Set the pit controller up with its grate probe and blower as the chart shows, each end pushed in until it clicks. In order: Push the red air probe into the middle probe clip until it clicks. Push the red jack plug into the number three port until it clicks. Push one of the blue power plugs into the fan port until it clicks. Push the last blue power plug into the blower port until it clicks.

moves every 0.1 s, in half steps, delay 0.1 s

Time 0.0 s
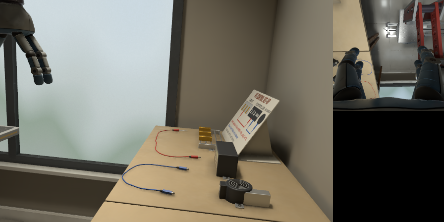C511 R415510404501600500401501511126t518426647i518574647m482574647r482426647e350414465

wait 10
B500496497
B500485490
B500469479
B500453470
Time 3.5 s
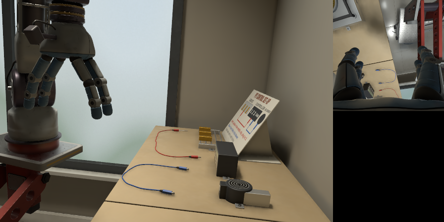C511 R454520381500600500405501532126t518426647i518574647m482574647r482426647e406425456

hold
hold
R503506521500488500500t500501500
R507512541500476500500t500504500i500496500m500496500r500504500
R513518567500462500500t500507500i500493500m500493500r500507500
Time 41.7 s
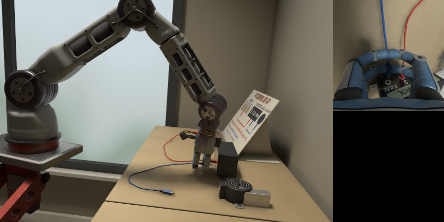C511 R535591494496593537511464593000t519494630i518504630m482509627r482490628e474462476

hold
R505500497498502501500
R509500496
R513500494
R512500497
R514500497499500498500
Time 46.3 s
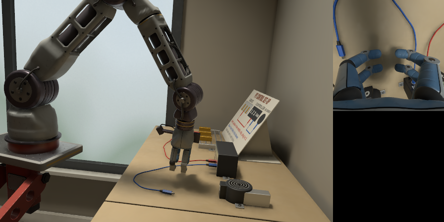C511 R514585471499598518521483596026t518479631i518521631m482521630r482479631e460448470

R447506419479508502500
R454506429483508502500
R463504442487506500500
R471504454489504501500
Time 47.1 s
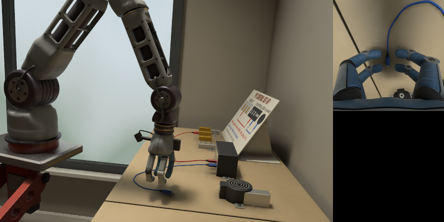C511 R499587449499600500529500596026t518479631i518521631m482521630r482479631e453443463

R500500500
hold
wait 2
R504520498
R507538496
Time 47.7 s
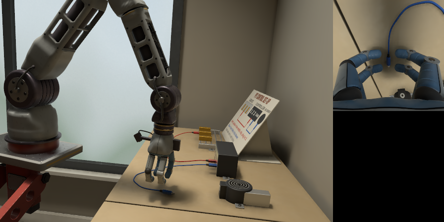C511 R500587449499600500529500596026t518479631i518521631m482521630r482479631e454444463

R508548498
R506544499
R502536499
R499526498
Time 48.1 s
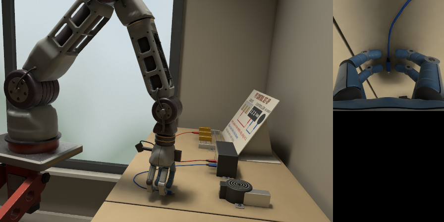C511 R501597448498600500529500596026t518479631i518521631m482521630r482479631e460449461

hold
R500506500
Rm500500501
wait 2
Rt500503500i500497500m500497501r500503501
Rt500505500i500495500m500496501r500504501
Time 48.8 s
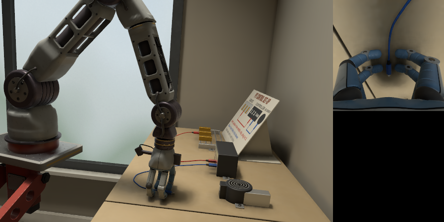C511 R501597448499600500529500596025t518479631i518520630m482521630r482480630e461450461

Rm500496501r500504501
Rt500503500i500495500m500496500r500504500
Rt500503500i500495500m500496500r500504500
Ri500495500m500496500r500504500
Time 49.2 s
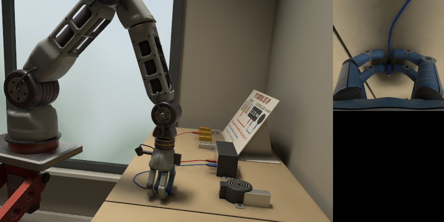C511 R501597448499600500529500596014t518484630i518514630m482516630r482484630e461450461

Rt500503500i500495500m500496501r500504501
Rt500503500i500496500m500496501r500504501
Rt500503500i500496500m500496501r500504501
Rt500503501i500496501m500496501r500504501
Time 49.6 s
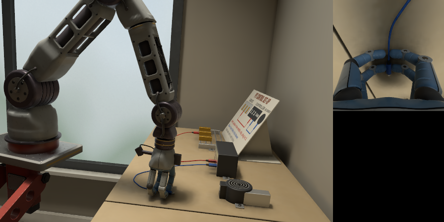C511 R501597448499600500529500596006t518488630i518510630m482513630r482487630e461450461

Rt500504500i500495500m500501500r500499500
Rt500504500i500495500m500501500r500499500
Rt500504500i500495500
Rt500504500i500495500
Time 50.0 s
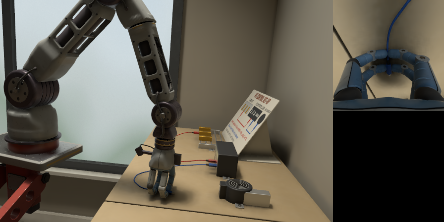C511 R501597448499600500529500596000t518491631i518506631m482513630r482487630e461450461

Rt500500499i500499499
Rt500509493i500485490m500486492r500514492
Rt500517486i500474478m500474481r500526481
Rt500523480i500468468m500468472r500532472
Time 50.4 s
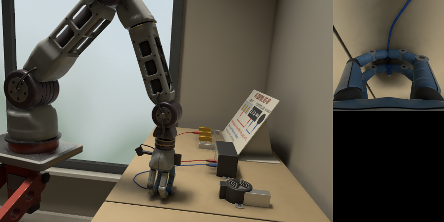C511 R501598448498600500529500596000t518492630i518505630m482511629r482489629e461450461

R500498500t500522482i500469470m500470474r500531474
R500490500i500470472m500470475
R500480500m500470476r500530476
R500474500
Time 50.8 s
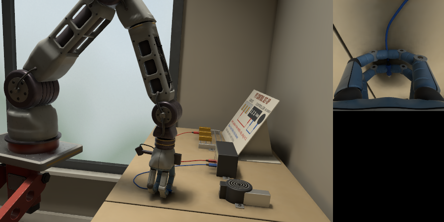C511 R501596448498600500529500596000t518494629i518503629m482510628r482490628e460449461

R500472500
R498474501
R500480500
R501486502
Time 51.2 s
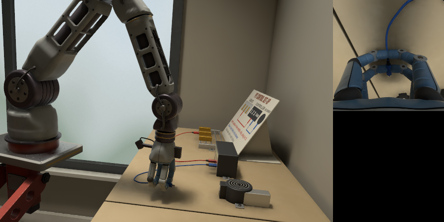C511 R501591448499600500529500596000t518494629i518503629m482510628r482490628e456446462

hold
hold
hold
R521502503501496502500
R547504506501490502500
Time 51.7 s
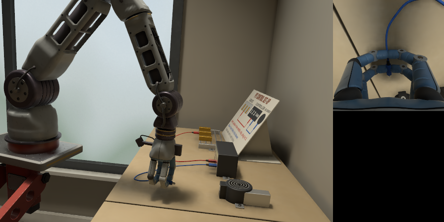C511 R501590448498600500529500596000t518494629i518503629m482510628r482490628e456446462

R573506509501484502500
R584506508500482500500
R586506507500486500500
R580506503500492500500
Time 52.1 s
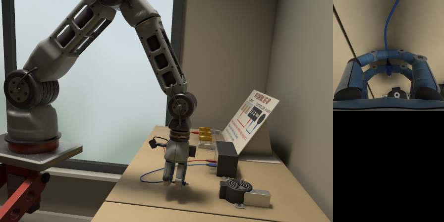C511 R515591450497600500519500598000t518494629i518503629m482510628r482490628e464453464

R567506501
R555506500
R538502497
R526502498499500498500
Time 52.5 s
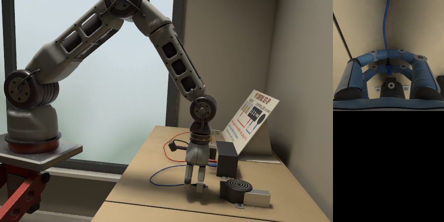C511 R528592450497600500517500599000t518494629i518503629m482510628r482490628e470459464

R513500498
hold
hold
hold
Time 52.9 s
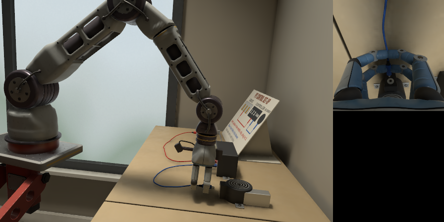C511 R531593450497600500516500599000t518494629i518503629m482510628r482490628e470459464

hold
R504500500
R510500502500498500500
R514500502
R515500499
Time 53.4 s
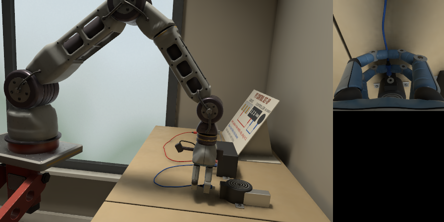C511 R531593450497600500516500599000t518494629i518503629m482510628r482490628e471460464

R514502497
R514502497
R515500499
R515498499
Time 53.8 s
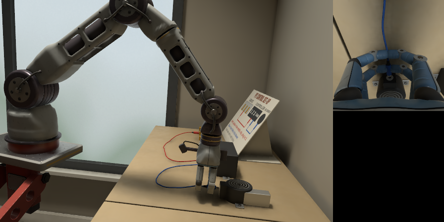C511 R535593449497600500516500599000t518494629i518503629m482510628r482490628e472462464

R515500499i500469471
R517500498
R519500497t500521483
R521500498
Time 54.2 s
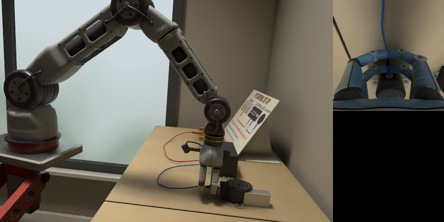C511 R536593449497600500516500599000t518494629i518503629m482510628r482490628e473463464

R517500498
R519498497r500531476
hold
Rm500469476
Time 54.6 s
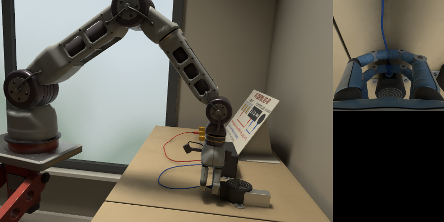C511 R537593449497600500516500599000t518494629i518503629m482510628r482490628e473463464

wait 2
R511500499
R504500500
R500500500
R497500499m500469475r500531475
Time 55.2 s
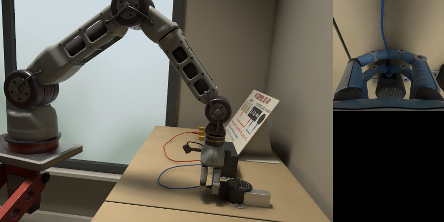C511 R537593449498600500516500599000t518494629i518503629m482510628r482490628e473463464

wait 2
Rr500530476
Rt500512490i500479482m500478485r500522485
Rt500496499i500501496m500497497r500502497
Rt500483502i500519501m500513502r500487502
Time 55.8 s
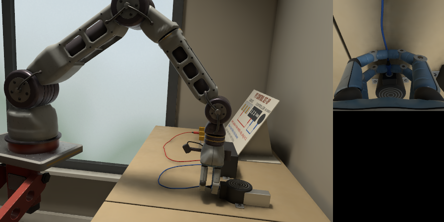C511 R537593449498600500516500599000t518493629i518503628m482511628r482490628e473463464

Rt500480503i500523502m500515502r500484502
Rt500483503i500521503m500516503r500483503
Rt500494501i500509501m500507501r500493501
Rt500500499i500502500m500501500
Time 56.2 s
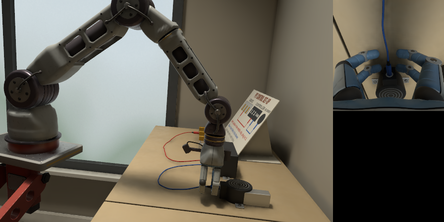C511 R537593449497600500516500599036t518473632i518525630m482526631r482474630e473463464

Rt500502499i500499500m500499500r500501500
Rr500501500
R498496501
R496482500
R489466501
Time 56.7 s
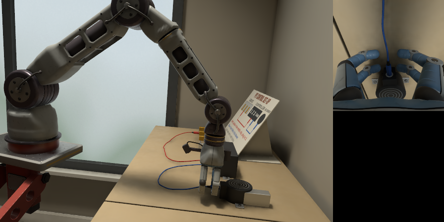C511 R536592449497600500516500599035t518475631i518525630m482525631r482474630e472462464

R479448502
R466436503
R449426505500498500500
R438424506501496497500
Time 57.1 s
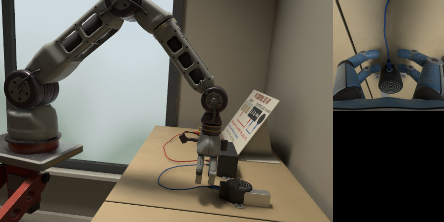C511 R532583450498600500516500599035t518475631i518525630m482525631r482474630e467455465

R432428507501496497500
R435434507500496500500
R441442507500496500500
R449448505
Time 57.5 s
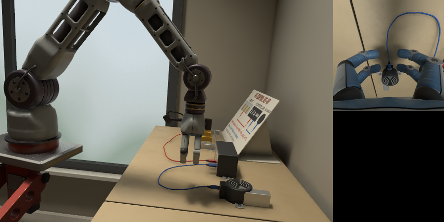C511 R518567451499600500513500599035t518475631i518525630m482525631r482474630e449439468

R457458503500498500500
R464466504
R472472502
R481478503500498500500
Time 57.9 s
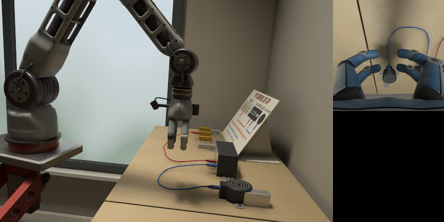C511 R510559452500600500511500599035t518475631i518525630m482525631r482474630e440434469

R490490503
hold
R500500500
hold
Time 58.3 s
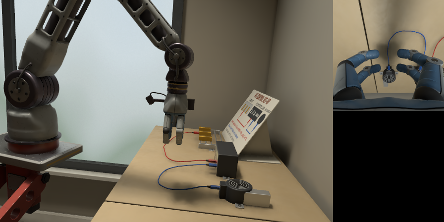C511 R508557453500600500511500599035t518475631i518525630m482525631r482474630e438433470

hold
hold
hold
hold
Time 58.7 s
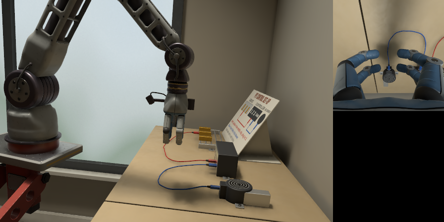C511 R508557452500600500511500599035t518475631i518525630m482525631r482474630e438433470

hold
hold
hold
hold
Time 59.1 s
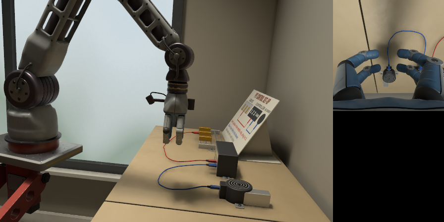C511 R508557452500600500511500599035t518475631i518525630m482525631r482474630e438433470

done
